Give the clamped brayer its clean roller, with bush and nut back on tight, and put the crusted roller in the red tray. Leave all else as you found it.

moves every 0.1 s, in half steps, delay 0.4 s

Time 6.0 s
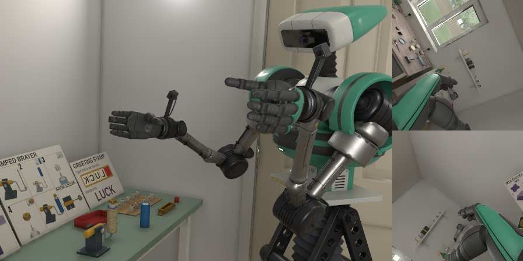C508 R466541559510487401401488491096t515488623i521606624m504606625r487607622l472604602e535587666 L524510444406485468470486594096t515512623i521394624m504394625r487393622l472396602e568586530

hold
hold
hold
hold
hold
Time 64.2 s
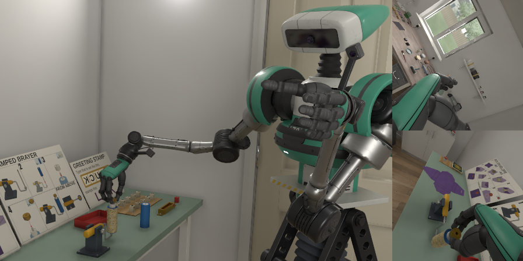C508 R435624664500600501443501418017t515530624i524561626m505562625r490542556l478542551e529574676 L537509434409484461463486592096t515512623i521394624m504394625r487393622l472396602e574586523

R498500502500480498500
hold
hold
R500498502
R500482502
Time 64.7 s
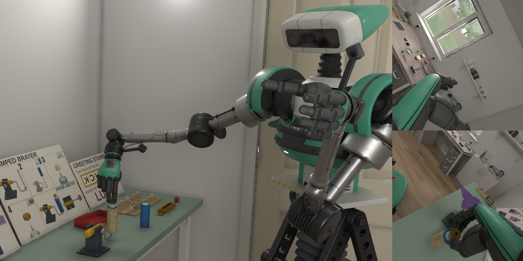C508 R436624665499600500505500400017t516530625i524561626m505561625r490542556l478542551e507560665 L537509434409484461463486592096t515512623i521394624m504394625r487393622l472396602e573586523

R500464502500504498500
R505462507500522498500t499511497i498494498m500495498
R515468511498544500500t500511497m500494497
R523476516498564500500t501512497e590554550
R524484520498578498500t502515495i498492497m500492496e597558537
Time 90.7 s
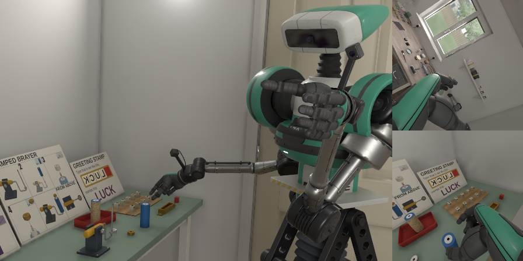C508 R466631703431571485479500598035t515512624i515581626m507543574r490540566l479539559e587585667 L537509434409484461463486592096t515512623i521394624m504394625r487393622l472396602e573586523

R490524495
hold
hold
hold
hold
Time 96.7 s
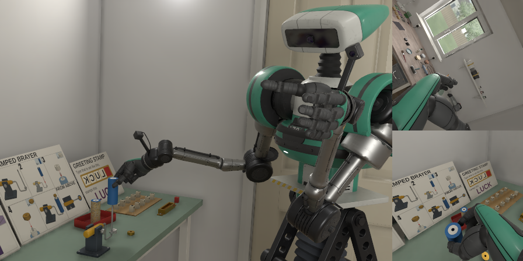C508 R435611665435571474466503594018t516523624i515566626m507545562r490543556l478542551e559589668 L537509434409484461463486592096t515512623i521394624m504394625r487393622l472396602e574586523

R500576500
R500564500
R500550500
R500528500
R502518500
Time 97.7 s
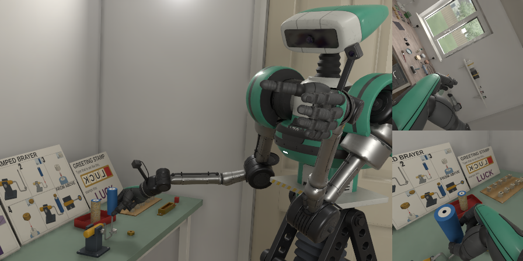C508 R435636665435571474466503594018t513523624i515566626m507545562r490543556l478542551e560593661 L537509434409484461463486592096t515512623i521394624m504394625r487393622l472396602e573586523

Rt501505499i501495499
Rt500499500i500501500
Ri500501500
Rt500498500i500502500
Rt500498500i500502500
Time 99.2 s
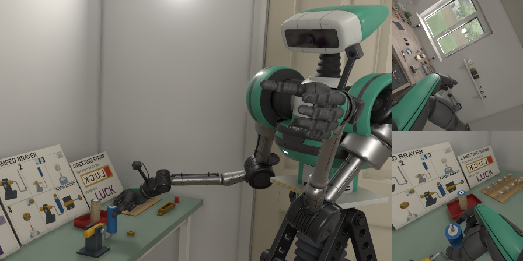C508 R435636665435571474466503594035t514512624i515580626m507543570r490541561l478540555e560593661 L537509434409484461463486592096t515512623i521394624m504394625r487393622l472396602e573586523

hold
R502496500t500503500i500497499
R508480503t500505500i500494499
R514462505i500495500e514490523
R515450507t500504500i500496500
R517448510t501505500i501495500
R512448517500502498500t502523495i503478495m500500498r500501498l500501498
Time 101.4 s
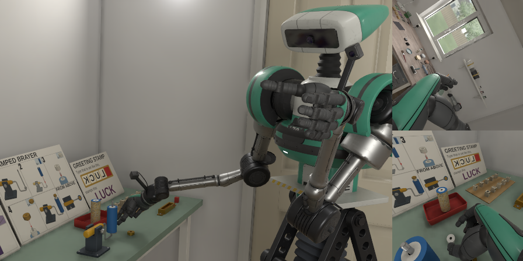C508 R438649682440579485476500597024t515520624i515573626m507544574r490540566l479539560e556592663 L537509434409484461463486592096t515512623i521394624m504394625r487393622l472396602e574586523

R486534497
R482540494
R484536497
R492520497
hold
R500500500
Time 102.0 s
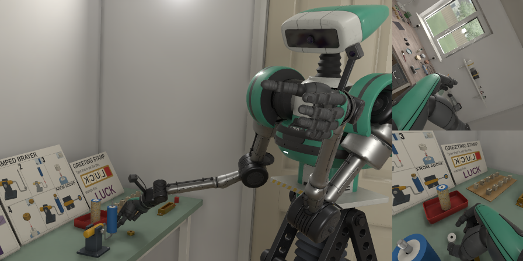C508 R437652682440579486476500597024t515520624i515573626m507544574r490540566l479539560e553593661 L537509434409484461463486592096t515512623i521394624m504394625r487393622l472396602e573586523

hold
hold
Rt500503500i500497500
Rt500505500i500495500
Rt500505500i500494500
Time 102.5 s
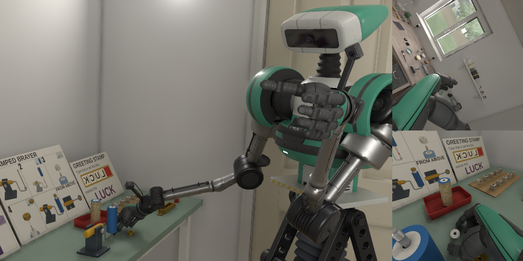C508 R435657682440579486477500597024t515520624i515573626m507544574r490540566l479539560e550593658 L537509434409484461463486592096t515512623i521394624m504394625r487393622l472396602e573586523

Rt500505500i500494500
Rt500504500i500494500
Rt500504500i500494500
Rt500504500i500494500
Rt500504500i501494500
Rt500501500i500497499
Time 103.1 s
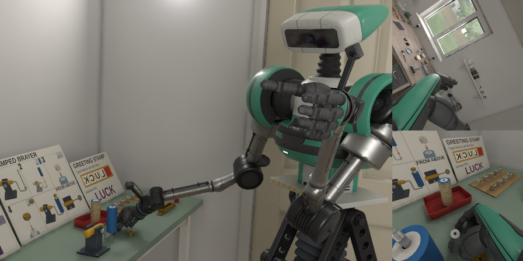C508 R435657682440579486477500597016t515525624i515567626m507544574r490540566l479539560e550593658 L537509434409484461463486592096t515512623i521394624m504394625r487393622l472396602e573586523

Rt500505499i501494498m500499499r500500499l500500499
Rt501510497i502490496m500500497r500500497l501500497
Rt501512496i502489496
R500494500t501513496i502488496m500500497r500500497
R500474500m500500497r500500497l501500497
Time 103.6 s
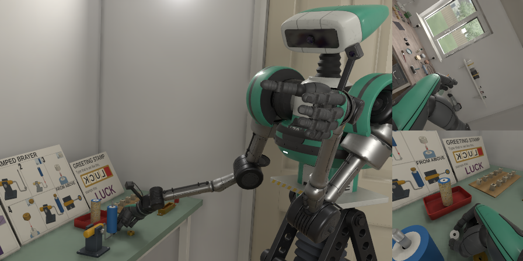C508 R435657682440579486477500597010t515528625i515561626m507544574r490540566l479539560e550593658 L537509434409484461463486592096t515512623i521394624m504394625r487393622l472396602e573586523

R502448502m500500497e516492524
R502426498t502512497m500500497r500500497e519490530
R501416492500498500500m500500497r500500497l500500498e520490528
R501406488e516488526
R501396488500496500500m500500497r499501497l500500498
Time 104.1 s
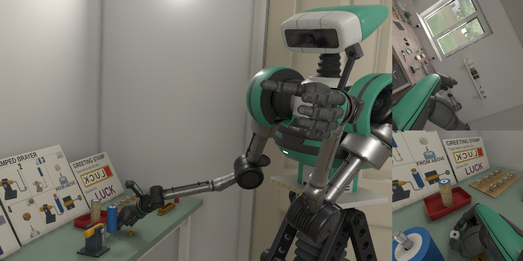C508 R435655682440579486477500597008t515530624i516560625m507544570r490540563l479539556e551593659 L537509434409484461463486592096t515512623i521394624m504394625r487393622l472396602e573586523

R501390486
R500398480500496500500m500500497l500501499
R500422458500492500500e497492514
R502454438500488500500e497496508
R501492442500488500500m500501499r500501499l500501499
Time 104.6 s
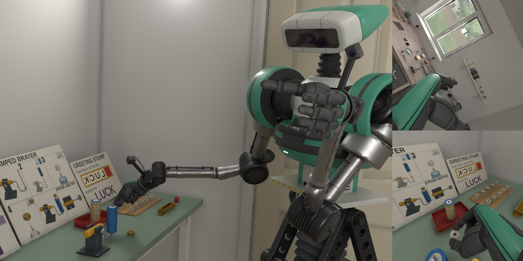C508 R435631679440579485475500597008t515530624i516560625m507544566r491540559l479539553e556590666 L537509434409484461463486592096t515512623i521394624m504394625r487393622l472396602e574586523

R500518460500492500500
R500530480
R501530494498498500500t502512497r500502499l500501499
R500518500
R502506502
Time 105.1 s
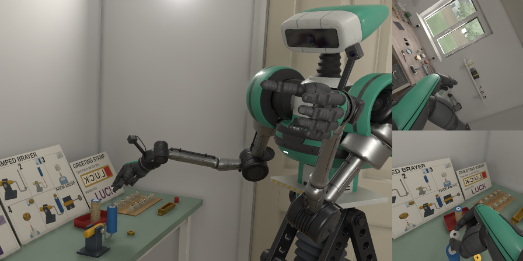C508 R436615667442579481468499595008t515530624i516560625m507544563r490541557l479540552e555589668 L537509434409484461463486592096t515512623i521394624m504394625r487393622l472396602e574586523

hold
hold
R498502500
R498506502
R498508502
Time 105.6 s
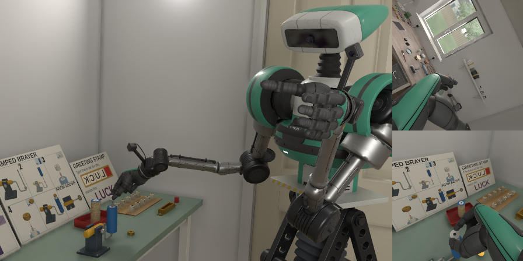C508 R436621665442579479466500594008t515530624i516560625m507545563r490543556l478542551e556590667 L537509434409484461463486592096t515512623i521394624m504394625r487393622l472396602e574586523

R500510500
R500516500
R500520500
R500520500
R502520500
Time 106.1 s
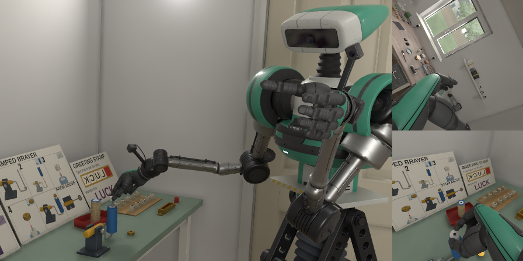C508 R435622665442579479466500594008t515530624i516560625m507545563r490543556l478542550e556590666 L537509434409484461463486592096t515512623i521394624m504394625r487393622l472396602e574586523

hold
R500504500
R500500500
hold
Rt502509498i501491498
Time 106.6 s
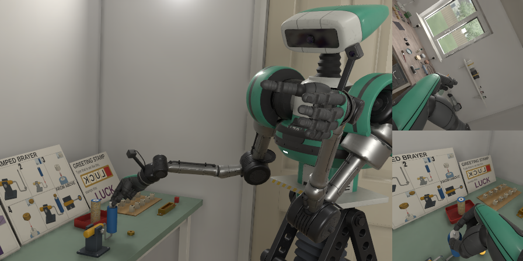C508 R436627665442579479466500594008t515530624i516560625m507545563r490543556l478542550e556591665 L537509434409484461463486592096t515512623i521394624m504394625r487393622l472396602e574586523

Rt500503499i500497499
Rt500499500i500501500
Rt500498500
Rt500498500i500502500
Rt500498500i500502500
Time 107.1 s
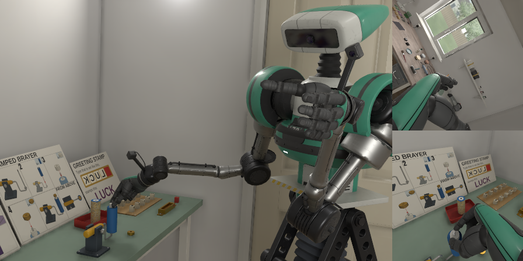C508 R436628665442579479466500594008t515530624i516560625m507545563r490543556l478542550e556591665 L537509434409484461463486592096t515512623i521394624m504394625r487393622l472396602e574586523

Rt500495500i500507500m500500502r500499501l500499501
Rt500490500i500512500r500499502l501497503
Rt500492500m500498507r500498506l500499504
Rm499498508r500499504l500499503
Rm499499508r500497504l501500506
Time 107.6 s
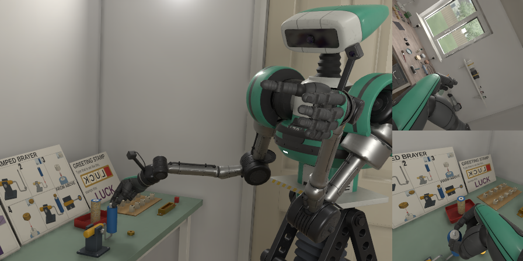C508 R436628665442579479466500594012t515527624i516563626m507545563r490543556l478542550e556591665 L537509434409484461463486592096t515512623i521394624m504394625r487393622l472396602e574586523

Rr500498503
Ri499500500m500500503r500499503
Rr500500502
Rm500500501r500500502
Rr500500502
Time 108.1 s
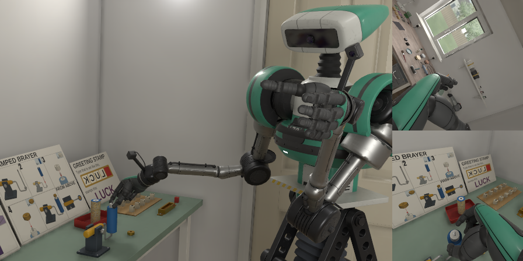C508 R436628665442579479466500594026t515518624i516575626m506543571r490541561l478540555e556591665 L537509434409484461463486592096t515512623i521394624m504394625r487393622l472396602e574586523

Rr500501501
R500496500r500501501
R500480500e499494512
R502460502
R507450507
R513448511
R517452514
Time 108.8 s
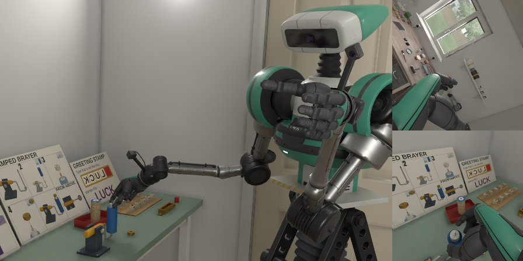C508 R436627665442579479466500594027t515518624i515575626m506543574r490540566l479540559e556591665 L537509434409484461463486592096t515512623i521394624m504394625r487393622l472396602e574586523

R517462516
R511480511
R504494502
hold
hold
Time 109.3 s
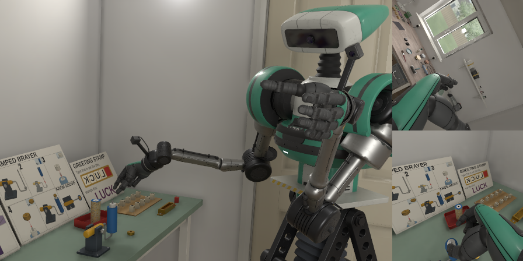C508 R439614667442579479466500594027t515518624i515575626m506543574r490540566l479540559e558589669 L537509434409484461463486592096t515512623i521394624m504394625r487393622l472396602e573586523

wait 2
R500500502502498500500
R502502502504496496500
R502504504505492492500e498498502
R503508506507488489500e496502498
R505510509509484485500e496502496
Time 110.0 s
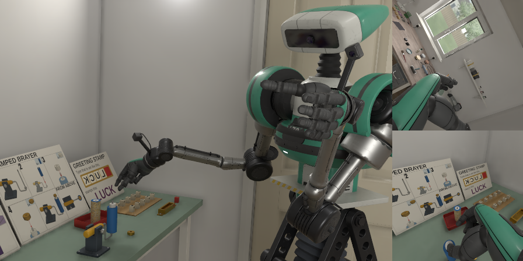C508 R439613668442579479466500594027t515518624i515575626m506543574r490540566l479540559e559588670 L537509434409484461463486592096t515512623i521394624m504394625r487393622l472396602e573586523

R507512509512478481500e494502495
R507512511514472479500e492502495
R509514511516468477500e493504493
R511512511516464477500e493504493
R511510509516458477500e491504493
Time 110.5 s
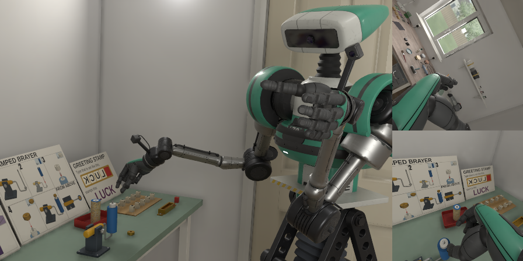C508 R441615670453586479455498589027t515518624i515575626m506543574r490540566l479540559e559588670 L537509434409484461463486592096t515512623i521394624m504394625r487393622l472396602e573586523

R513510509516456479500e491504493
R513508509514452481500e491504491
R513508509514450483500e491502491
R511506509513448487500e491502493
R511502509513448491500e493504493
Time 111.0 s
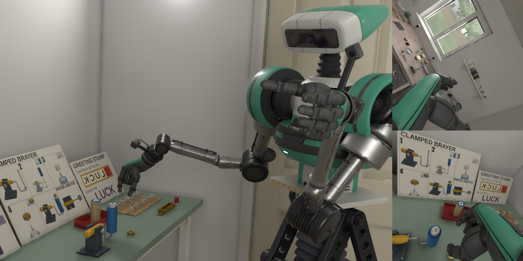C508 R445619673481596480428499569027t515518624i515575626m506543574r490540566l479540559e557589668 L537509434409484461463486592096t515512623i521394624m504394625r487393622l472396602e573586523

R511500509512450495500e493504491
R507498507512452499500e493504491
R505498507510454501500e493502493
R505498507510458503500e492502495
R503496506508464505500e494502495
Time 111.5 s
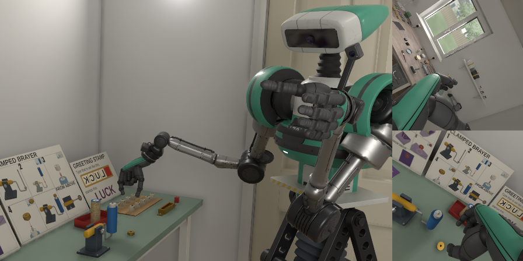C508 R449621675501599488404504528027t515518624i515575626m506543574r490540566l479540559e554590666 L537509434409484461463486592096t515512623i521394624m504394625r487393622l472396602e574586523

R502496504506470505500e494502495
R502498502506476505500
R502498502504484504500e498500498
R502498502502490502500
hold
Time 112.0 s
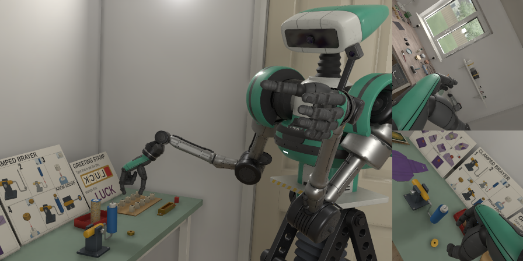C508 R450620677502600497401502490027t515518624i515575626m506543574r490540566l479540559e552591664 L537509434409484461463486592096t515512623i521394624m504394625r487393622l472396602e574586523

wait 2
Rt500498501i501503501m500500503
Rt500490501i501512501m499502517
Rt500480501i504522500m498521540
Rt500474499i507525498m498545545
Rt500479498i506518498m500555533
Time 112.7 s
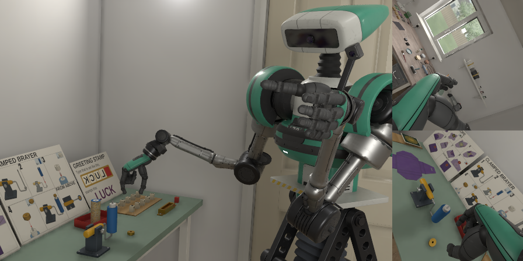C508 R450620678500600500402500479027t515518624i515575626m506543574r490540566l479540559e552591664 L537509434409484461463486592096t515512623i521394624m504394625r487393622l472396602e574586523

Ri505509498m502542511
Rm502524501
hold
hold
hold
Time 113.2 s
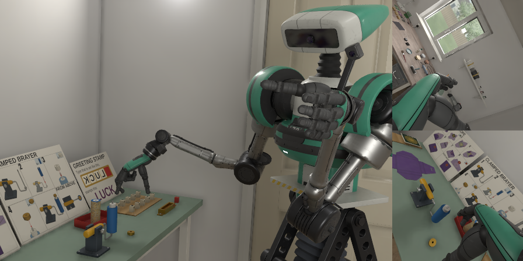C508 R450620678500600500402500479093t515490624i522605625m504590626r490540566l479540559e552591664 L537509434409484461463486592096t515512623i521394624m504394625r487393622l472396602e574586523

hold
R500516500t500508501i500498500m500495500
R500536500t500514501i500493500m500489500
R500550498t500516501i500491499m500487500
R500558498t500513500m500487500
R500562498t500513500i501493499m500487500
